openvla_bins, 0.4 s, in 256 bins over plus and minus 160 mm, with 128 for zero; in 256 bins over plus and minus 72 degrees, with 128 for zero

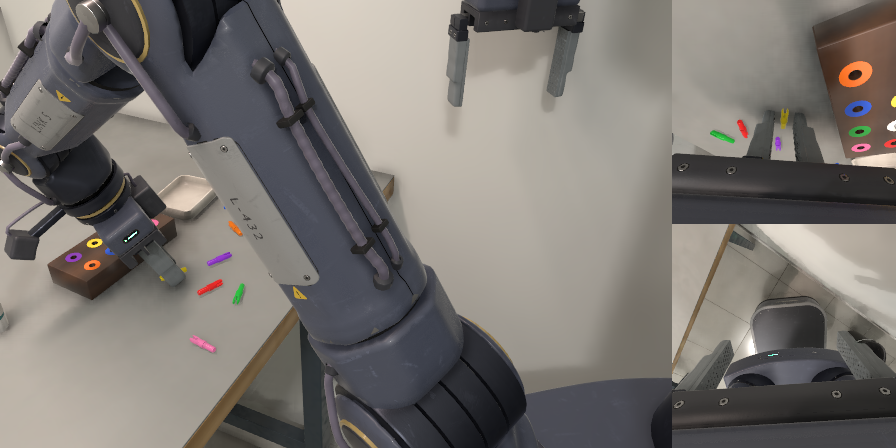R 190 -151 706, 0 83 56, 97 -13 18, 110. L -195 51 738, 35 61 71, -55 -47 69, 19. Camera 474, 0 -83 -57

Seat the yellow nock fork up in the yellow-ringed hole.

128 128 128 128 128 128 255 128 128 128 128 128 128 1
